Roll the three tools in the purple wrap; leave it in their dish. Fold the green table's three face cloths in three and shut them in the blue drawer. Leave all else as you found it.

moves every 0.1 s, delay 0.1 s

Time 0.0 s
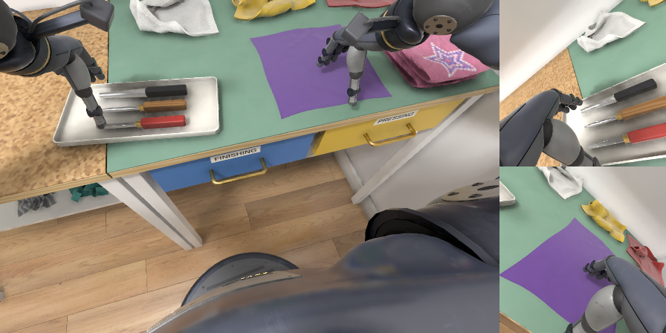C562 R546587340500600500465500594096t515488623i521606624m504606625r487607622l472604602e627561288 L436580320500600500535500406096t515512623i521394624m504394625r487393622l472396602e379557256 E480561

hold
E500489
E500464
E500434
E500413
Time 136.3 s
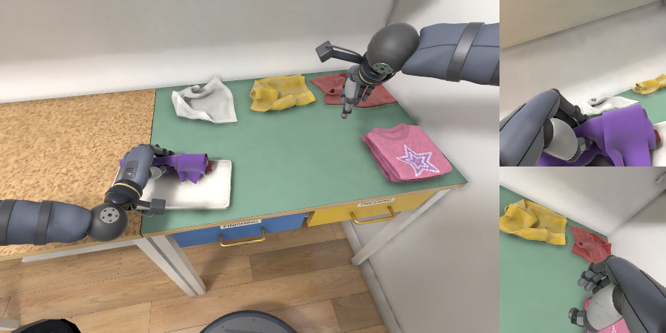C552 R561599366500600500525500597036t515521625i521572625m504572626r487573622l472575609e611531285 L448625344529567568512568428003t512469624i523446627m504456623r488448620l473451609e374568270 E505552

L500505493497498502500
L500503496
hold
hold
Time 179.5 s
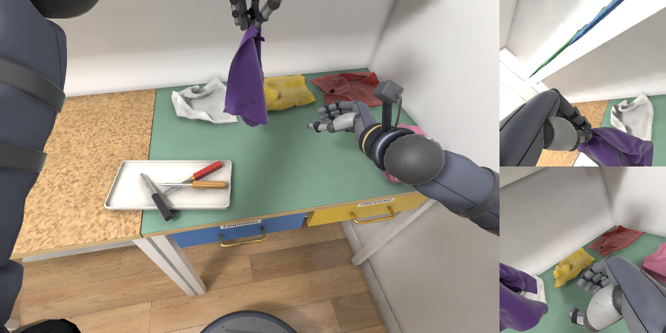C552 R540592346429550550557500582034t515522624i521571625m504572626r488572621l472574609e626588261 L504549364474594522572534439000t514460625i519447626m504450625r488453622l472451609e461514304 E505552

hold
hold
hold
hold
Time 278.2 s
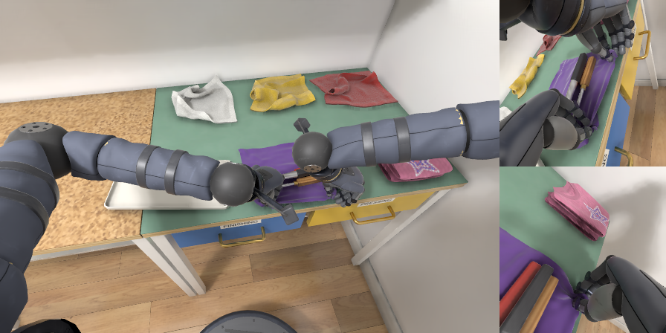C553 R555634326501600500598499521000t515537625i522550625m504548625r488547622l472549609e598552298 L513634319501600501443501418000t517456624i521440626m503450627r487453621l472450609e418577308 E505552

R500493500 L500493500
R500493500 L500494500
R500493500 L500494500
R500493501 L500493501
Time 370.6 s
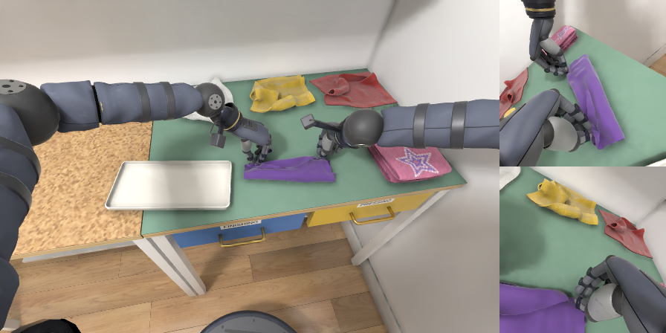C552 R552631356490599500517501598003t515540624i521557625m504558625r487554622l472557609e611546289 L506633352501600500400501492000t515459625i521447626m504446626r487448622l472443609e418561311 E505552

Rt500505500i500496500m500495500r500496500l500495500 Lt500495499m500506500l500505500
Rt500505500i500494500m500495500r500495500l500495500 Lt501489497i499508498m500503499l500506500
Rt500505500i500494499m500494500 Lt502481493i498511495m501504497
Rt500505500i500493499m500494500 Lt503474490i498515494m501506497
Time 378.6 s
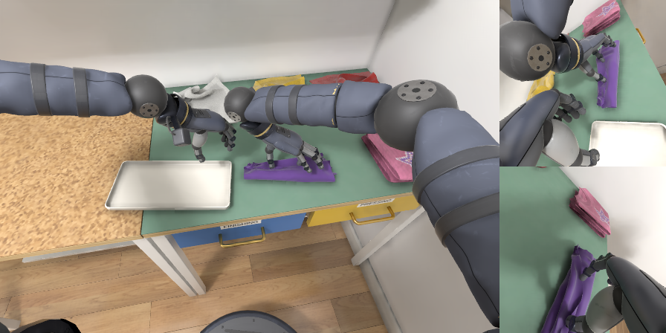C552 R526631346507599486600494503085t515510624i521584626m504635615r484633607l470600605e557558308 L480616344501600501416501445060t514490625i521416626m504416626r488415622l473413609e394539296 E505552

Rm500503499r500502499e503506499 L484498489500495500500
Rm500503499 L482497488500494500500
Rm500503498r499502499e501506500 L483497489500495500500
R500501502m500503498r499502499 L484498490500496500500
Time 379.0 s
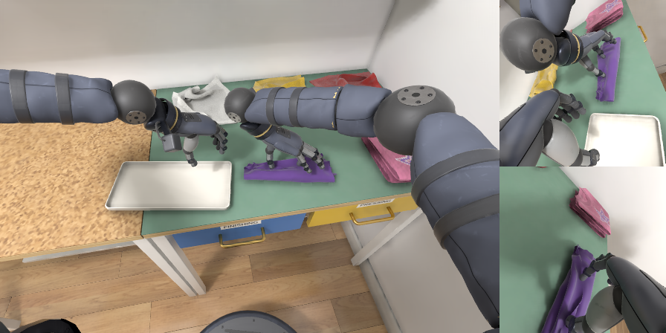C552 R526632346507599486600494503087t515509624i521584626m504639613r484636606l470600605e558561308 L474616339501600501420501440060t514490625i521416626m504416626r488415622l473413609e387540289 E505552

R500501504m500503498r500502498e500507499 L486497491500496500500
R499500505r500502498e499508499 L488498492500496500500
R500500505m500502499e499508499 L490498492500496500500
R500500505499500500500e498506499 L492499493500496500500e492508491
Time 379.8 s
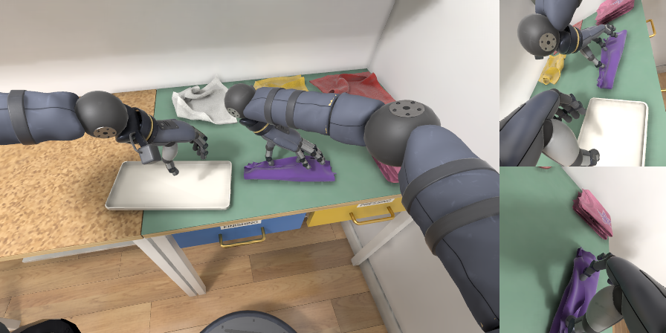C552 R526632349507598484600494503090t515509624i521584626m504645609r483639603l470601604e556566307 L466614333501600501428501431060t514490625i521416626m504416626r488415622l473413609e380543280 E505552

R501507504495500501500
R500509505496500501500
R500510506497500501500i501500500
R500511507
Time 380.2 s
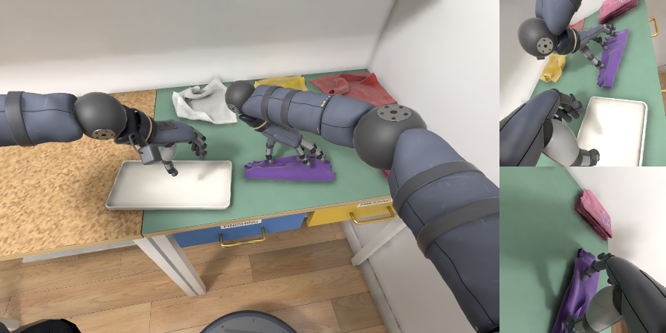C552 R526632352508597478600493502092t515509624i519585625m504647608r483639603l470601604e551567307 L465614333501600501429502429060t514490625i521416626m504416626r488415622l473413609e379544281 E505552

R501512507498499502500
R501512507498499503500
R501513507
R501509507500500503500
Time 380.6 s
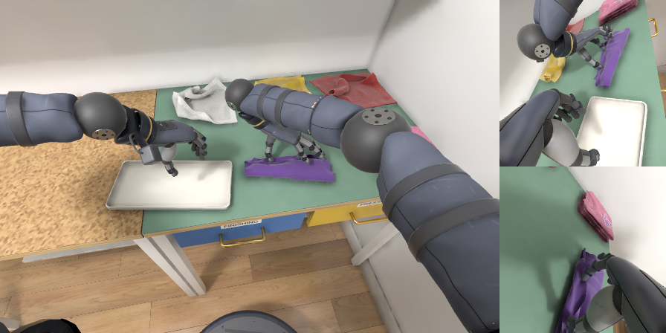C552 R526634355507597476600494503092t511509624i520585625m504647608r483639603l470601604e547568306 L465614333501600501429501429060t514490625i521416626m504416626r488415622l473413609e379543280 E505552

R500507507
R500506508
R500505508
R500500509
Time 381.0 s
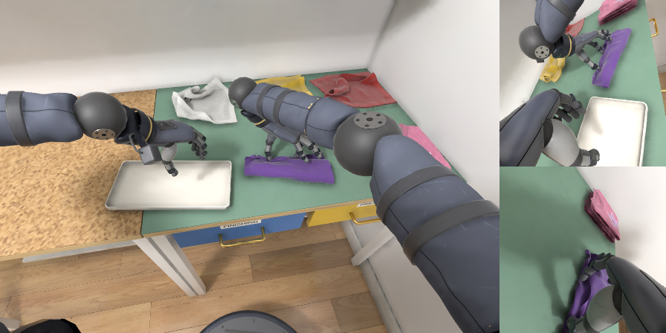C553 R526636357504597475600497503092t513509624i520585625m504647608r483639603l470601604e543569305 L465614333501600501429501429060t514490625i521416626m504416626r488415622l473413609e379543280 E505552

R500500509
R500501509
R500501508
R500500504
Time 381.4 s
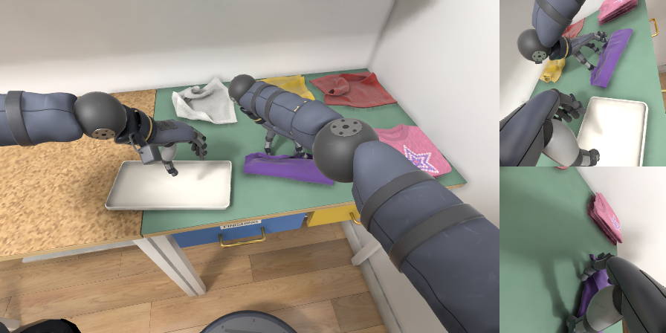C552 R526636361504597476600496503091t513509624i520585625m504647608r483639603l470601604e533571302 L465614333501600501429501429060t514490625i521416626m504416626r488415622l473413609e379543280 E505552

hold
hold
R501496500502500501500t501497500i501496500m500476513r503475516l503496502
R502491499504499502500t501505500i501490500m500447517r504456519l503489505
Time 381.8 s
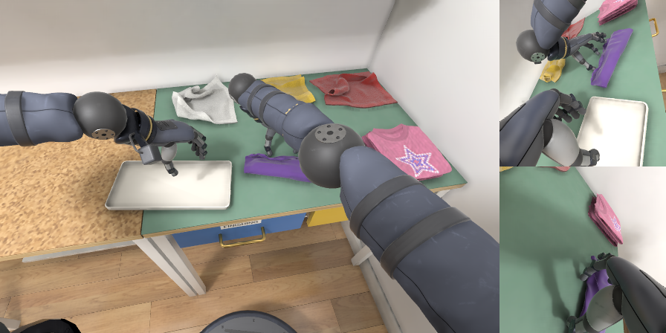C552 R526636362504597476600496503092t514509624i520585625m504647608r483639603l470601604e532571302 L465614333501600501429501429060t514490625i521416626m504416626r488415622l473413609e379543280 E505552

R504487498504497503500i500495500
R504486497505497503500i500495500r501480503l500489503
R505485498505496503500t500503500i500497500m500490500r500488500l500488501
R506486498504494504500m500488500r500488500l500488500
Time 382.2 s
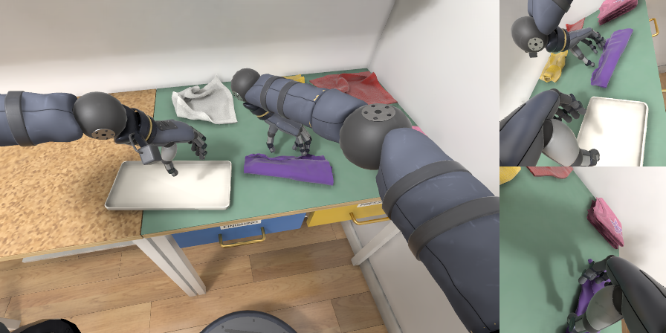C552 R527630361501599484600500507056t515514624i521576625m504595625r487595621l473587610e552564307 L465614333501600501429501429060t514490625i521416626m504416626r488415622l473413609e379543280 E505552

R510487500504492504500t500503500m500488500r500488500l500497500
R516488501503490505500t500499500m500488500r500488500l500497500
R522488502503489505500t500502500m500490500r500495500
R528489503503488505500t500503500m500495500r500495500
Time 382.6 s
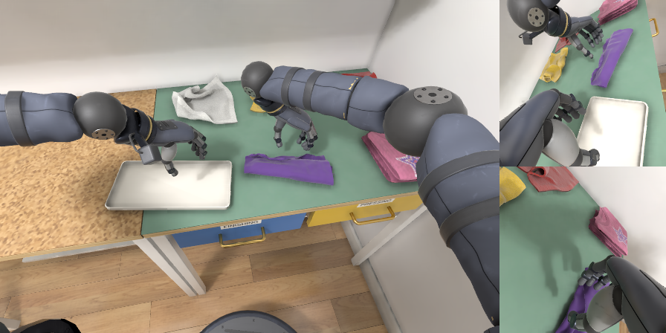C552 R532625362496599489598506521046t515516624i521575625m504580625r487579622l473578609e569558307 L465614333501600501429501429060t514490625i521416626m504416626r488415622l473413609e379543280 E505552

R533490505502487505500t501500500i500499500m500500499r500496500
R538490507502487505500t501506499i500496499m500499499
R543491508503488505500t500501500i500499500m500499500
R547491509503488505500t500508499i500497499m500497500
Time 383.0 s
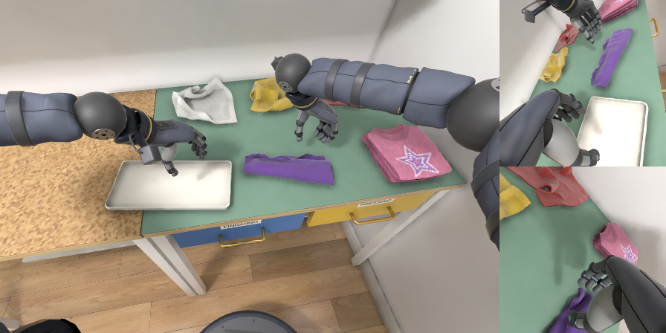C552 R545621364492599491592511537042t515518624i521573625m504577625r487575622l473577609e583554304 L465614333501600501429501429060t514490625i521416626m504416626r488415622l473413609e379543280 E505552

R542493508502490504500t500499501i500502501m500499501
R523496504501495502500m500499500
hold
Rt500499500i500501500
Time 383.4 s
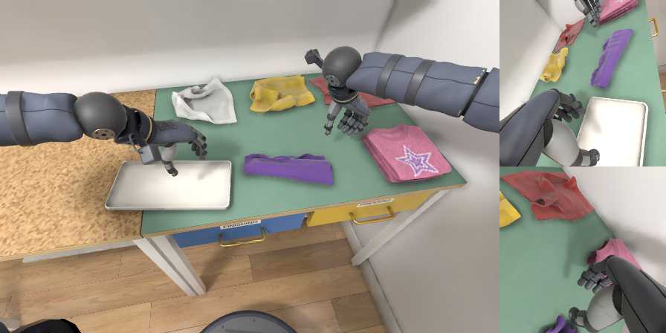C552 R561618367487599493585515550039t515520625i521574626m504575625r487575622l473577609e598552298 L465614333501600501429501429060t514490625i521416626m504416626r488415622l473413609e379543280 E505552

R499500500
R498501498500497500500t500508500i500491500m500494501r500493500l500494500
R490502495500491500500t500513500i500487500m500489501r500488500l500489500
R483502492500486500500i500493500m500488500r500489500l500489500
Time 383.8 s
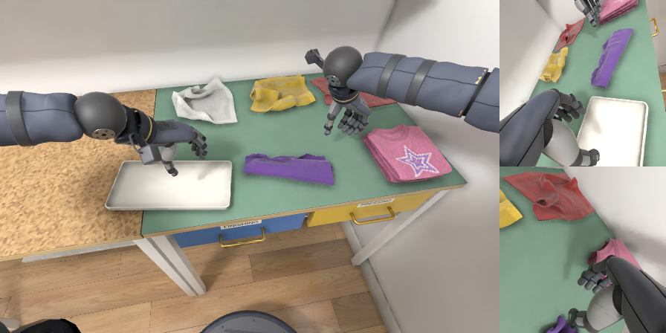C552 R560618367487599493584515553031t515524625i521569626m504571626r487570622l473573609e599552298 L465614333501600501429501429060t514490625i521416626m504416626r488415622l473413609e379543280 E505552

R480503491500484500500t500505499i500495499m500494499r500495500l500495500
R482504491500484500500t500503499i500496499r500498500l500497500
R484505492500484500500t499500500i500498500m500499500
R486506493500485500500t500503499i500498499
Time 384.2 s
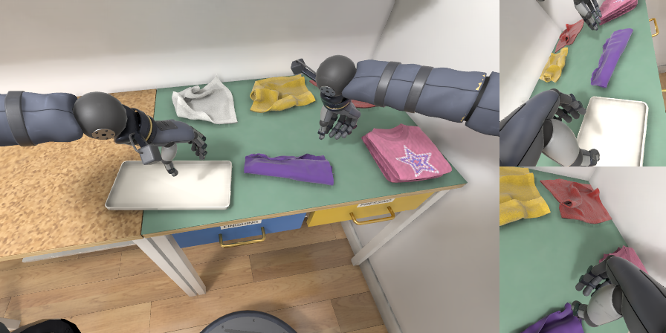C552 R553619363489599490571514569015t515532624i521562625m504562625r487563622l473566609e600552297 L465614333501600501429501429060t514490625i521416626m504416626r488415622l473413609e379543280 E505552

R487507494500485500500t501511497i499494498m500496499
R487508495500484500500t500500501i500501500m500499500
R489508495500484500500i500502501m500501500
R491509496500484500500
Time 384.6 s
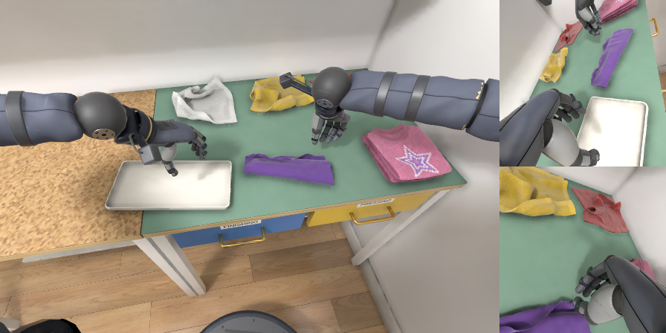C552 R546623360493599488550514585008t515536624i521559625m504560625r487562622l473564609e601554297 L465614333501600501429501429060t514490625i521416626m504416626r488415622l473413609e379543280 E505552

R494509497500484500500m500501500
R495509497500486500500
R496510498500489500500
R498511499500493500500
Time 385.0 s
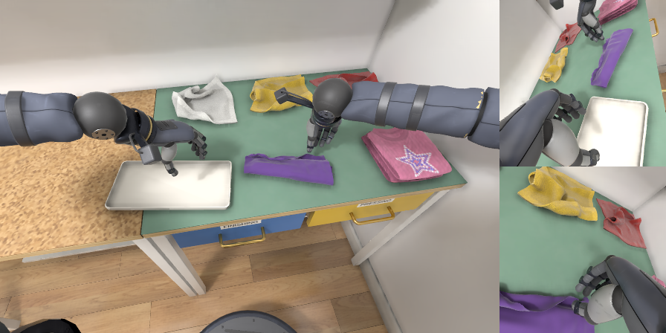C552 R543627359496599486530514594013t515533625i521561625m504562625r487562622l473564609e602555296 L465614333501600501429501429060t514490625i521416626m504416626r488415622l473413609e379543280 E505552

R499513499
R499513499
R499511500
R500509500
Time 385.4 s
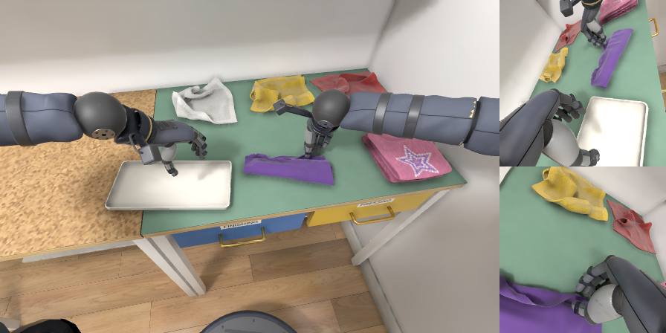C552 R543632358497599486526514596013t515533625i521561625m504562625r487562622l473564609e602558296 L465614333501600501429501429060t514490625i521416626m504416626r488415622l473413609e379543280 E505552

R500508499
R500506500
R500503500
Rt500499499
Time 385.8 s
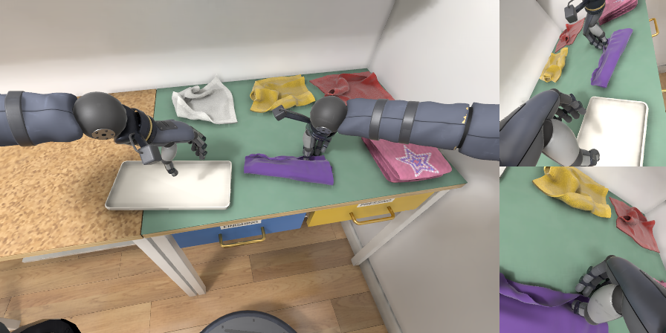C552 R543635358497599486526514596013t515533625i521561625m504562625r487562622l473564609e601559296 L465614333501600501429501429060t514490625i521416626m504416626r488415622l473413609e379543280 E505552

hold
hold
R501501500507499498500
R501501500513499497500
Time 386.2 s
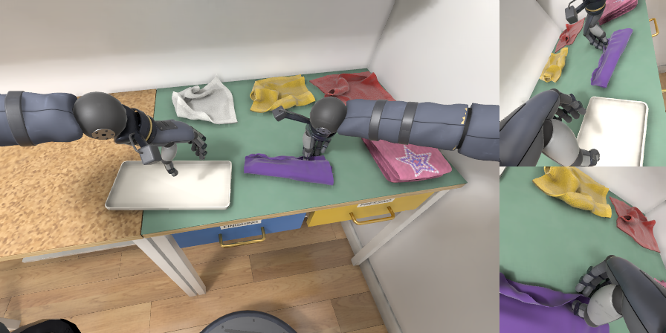C552 R543635358497599488526513596014t515532624i521561625m504562625r487562622l473564609e602560296 L465614333501600501429501429060t514490625i521416626m504416626r488415622l473413609e379543280 E505552

R500501499509500498500
hold
R499500500501500500500
R499500500
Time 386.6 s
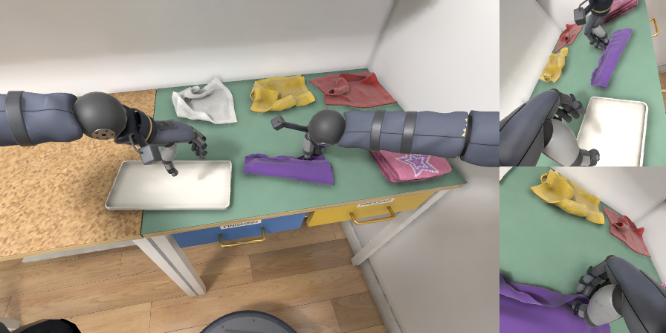C552 R543636359500600499526502597014t515532624i521561625m504562625r487562622l473564609e603560295 L465614333501600501429501429060t514490625i521416626m504416626r488415622l473413609e379543280 E505552

hold
Rt500503500i500496500m500496500r500495500l500495500
Rm500495500
Rt500503500i500495500m500495500r500494500l500494500
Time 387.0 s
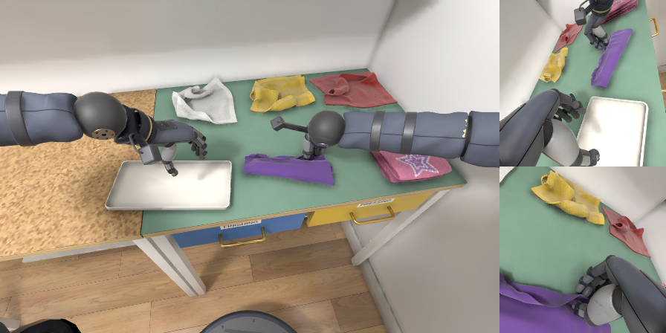C552 R543636359499600499526501597009t515534624i521558625m504558625r487558622l473560609e603561295 L465614333501600501429501429060t514490625i521416626m504416626r488415622l473413609e379543280 E505552

Rt500503500i500495500m500495500r500494500l500494500
Rt500503500i500495500m500495500r500494500l500494500
Rt500503501i500495500m500495500r500494500l500494500
Rt500503500i500495499m500495500r500494500l500494500
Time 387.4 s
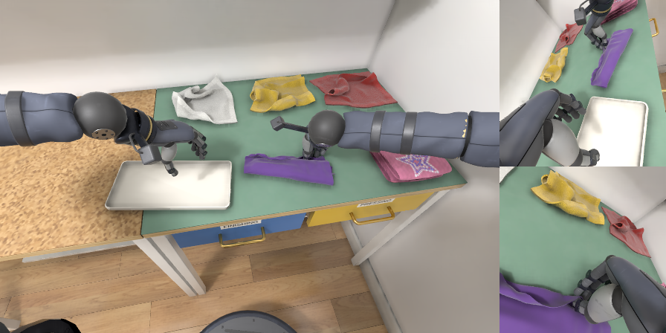C552 R543636359499600499526501597000t515537624i521552626m504552625r487551622l473553610e603561295 L465614333501600501429501429060t514490625i521416626m504416626r488415622l473413609e379543280 E505552

Rt500504500i500494499m500495500
Rt500506500m500495500
hold
Rt500507499i500498499m500498499
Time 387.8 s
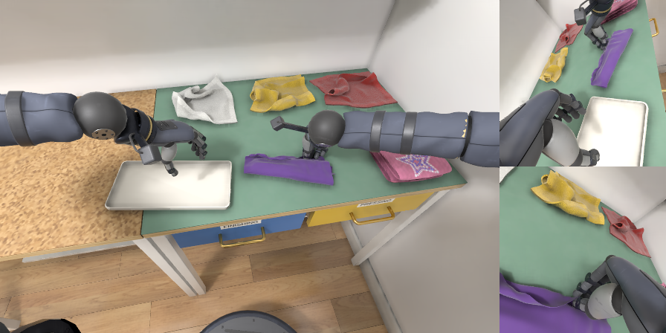C552 R543636359499600499526501597000t514538626i521550626m504549627r487547622l473549610e603561295 L465614333501600501429501429060t514490625i521416626m504416626r488415622l473413609e379543280 E505552

Rt501512496i499494498m501496498
Rt502519492i499490496m501494496
Rt503524490i498487495m501492496
hold
hold
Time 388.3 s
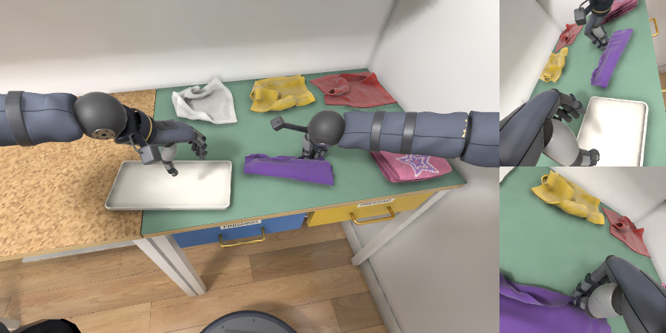C552 R543636359499600499526501597000t514540625i521549625m504548626r487547622l473549610e603560295 L465614333501600501429501429060t514490625i521416626m504416626r488415622l473413609e379543280 E505552

hold
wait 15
R500498503496500501500
R501497506492500502500
R501497507491500502500
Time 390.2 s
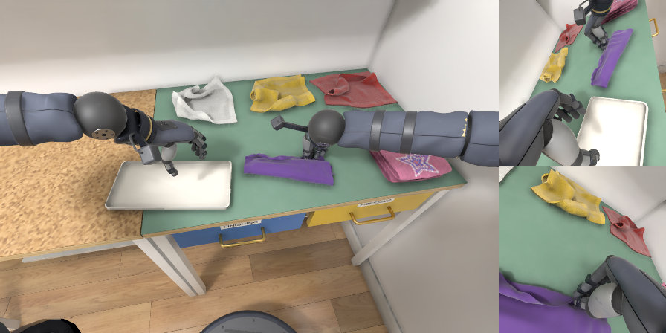C552 R543636359499600497526503597000t514540625i521549625m504548626r487547622l473549610e602560295 L465614333501600501429501429060t514490625i521416626m504416626r488415622l473413609e379543280 E505552

R501498507491499502500
R501498507492499502500
R501499507493499502500
R501499507493499502500
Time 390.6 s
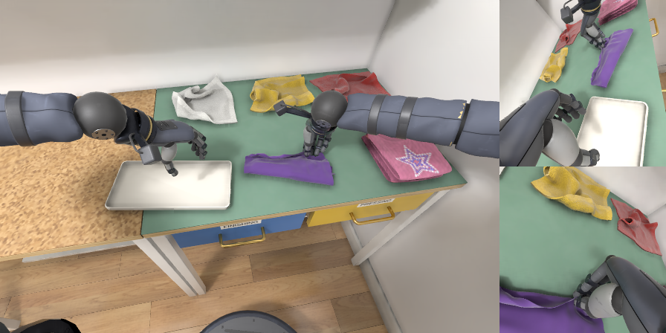C552 R543635362496598482524518595000t514540625i521549625m504548626r487547622l473549610e599559297 L465614333501600501429501429060t514490625i521416626m504416626r488415622l473413609e379543280 E505552

R501500507493499502500
R501500507493499502500
R501500508493499502500
R502500508493499502500
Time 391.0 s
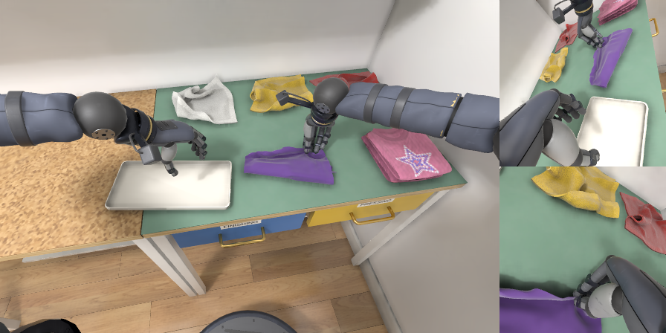C552 R544634365493596471522530593000t514541625i521549625m504548626r487547622l473549610e596560299 L465614333501600501429501429060t514490625i521416626m504416626r488415622l473413609e379543280 E505552

R501500507493499502500
hold
R500500501
hold
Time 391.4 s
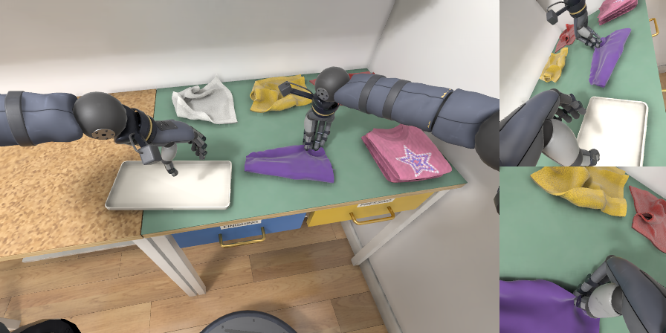C553 R544634367491593464520537591000t514541625i521549625m504548626r487547622l473549610e593561300 L465614333501600501429501429060t514490625i521416626m504416626r488415622l473413609e379543280 E505552

hold
R501500503
R501500505499499500500
R501500505
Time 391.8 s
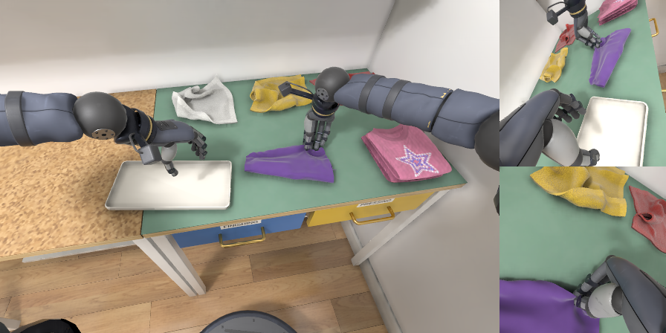C552 R544634368492593464520537591000t514541625i521549625m504548626r487547622l473549610e592561301 L465614333501600501429501429060t514490625i521416626m504416626r488415622l473413609e379543280 E505552

R501500505499499500500
R501500505
R501500505499499500500
R502500506
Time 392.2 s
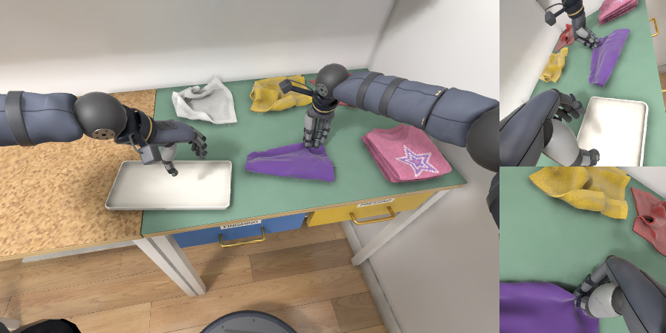C552 R544634370492592462519539590000t514541625i521549625m504548626r487547622l473549610e590562302 L465614333501600501429501429060t514490625i521416626m504416626r488415622l473413609e379543280 E505552

R501500506499499500500
R501501505
R501501504499499501500
R501500503
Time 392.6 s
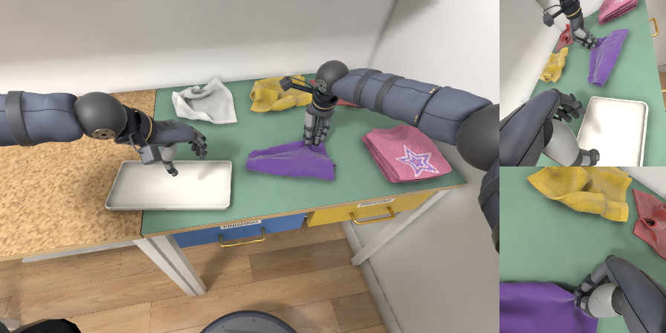C552 R545635372493592461518540590000t514541625i521549625m504548626r487547622l473549610e588562302 L465614333501600501429501429060t514490625i521416626m504416626r488415622l473413609e379543280 E505552

R501499501500500500500
hold
hold
R500500500t503522491 Lt501505500i500495500m500496500r500495500l500499500
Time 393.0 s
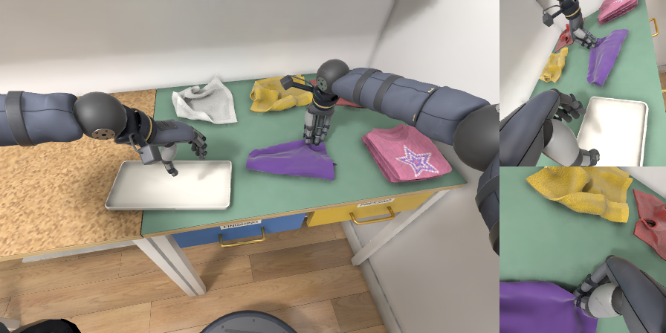C552 R545635373492591460517540590000t514541625i521549625m504548626r487547622l473549610e587563303 L465614333501600501429501429060t514490625i521416626m504416626r488415622l473413609e379543280 E505552

Rt503514494i500494497m500498497r500504500l499504500 Lt501513500i500487500m500488500r500487500l500492498
Rt502500498i501508501m500508499r499514501l499510500 Lt500512500
Rt501490500i500513501m500509498r500514500l499513500 Ll500492497
Rt501488500i500516501m500514500r501508499l500513500
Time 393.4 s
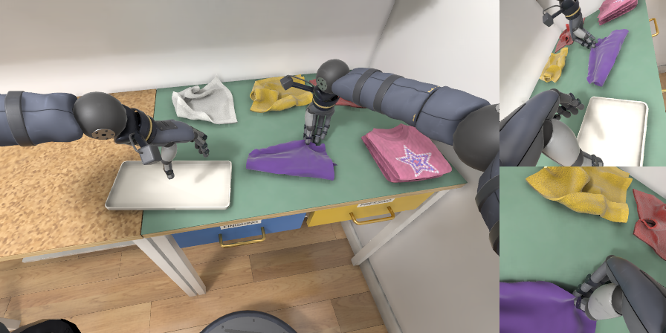C552 R545635373492592460517540590000t514539624i521551626m504553625r486556622l472556610e587563303 L465614333501600501429501429083t515502625i521404626m504405626r488403622l473406607e379543280 E505552

Ri500513499r501507499
Rt500496500i500505499m500506501
Rr500503500
Rl500501500
